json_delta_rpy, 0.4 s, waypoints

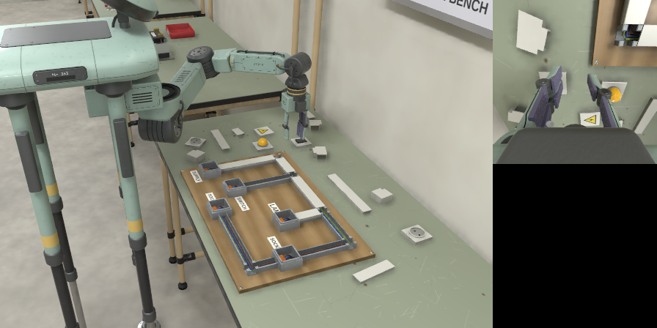R 680 36 68, -1 -1 -100, -100 -5 1, 42. Base. Camera 50 -1383 876, 26 81 -52, 95 -31 0

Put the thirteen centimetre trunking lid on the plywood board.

{"arm": {"position": {"x": 79.4, "y": 127.9, "z": -0.4}, "rotation": {"roll": 0.3, "pitch": -0.6, "yaw": 0.5}}, "base": {"forward": -0.2, "left": -0.2, "turn_left": 0.0}}
